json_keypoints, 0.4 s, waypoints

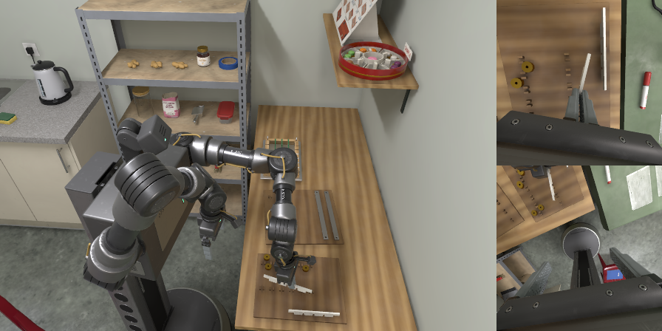R 289 -42 331, 0 0 -100, 0 -100 0, 110. L 542 13 93, 22 -2 -98, -11 -99 0, 4. Base. Camera 577 -700 1268, -20 73 -66, 97 25 -1
{"right": {"points": [288.9, -42.0, 451.4, 288.8, 23.2, 331.5, 288.8, -106.8, 331.3]}, "left": {"points": [515.6, 15.6, 209.6, 540.3, 0.8, 92.5, 543.1, 24.8, 92.5]}, "base": [0.0, 0.0, 0.000]}

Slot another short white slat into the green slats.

{"right": {"points": [289.1, -40.8, 451.2, 288.9, 24.1, 331.2, 288.9, -105.9, 331.2]}, "left": {"points": [481.6, 177.7, 219.8, 507.5, 166.4, 102.8, 508.7, 186.7, 102.8]}, "base": [0.0, 0.0, 0.001]}
